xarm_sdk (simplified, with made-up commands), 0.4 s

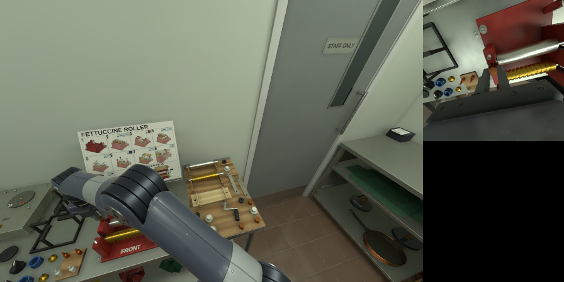R 442 483 140, 2 0 -100, 1 -100 0, 19. Base. Camera 26 134 748, 78 -20 -59, -25 -97 0
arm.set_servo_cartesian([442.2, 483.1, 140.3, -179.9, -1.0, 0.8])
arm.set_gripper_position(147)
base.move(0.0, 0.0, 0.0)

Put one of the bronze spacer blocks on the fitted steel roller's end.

arm.set_servo_cartesian([441.8, 483.8, 131.8, -179.9, -0.9, 0.9])
arm.set_gripper_position(87)
base.move(0.1, 0.1, 0.0)
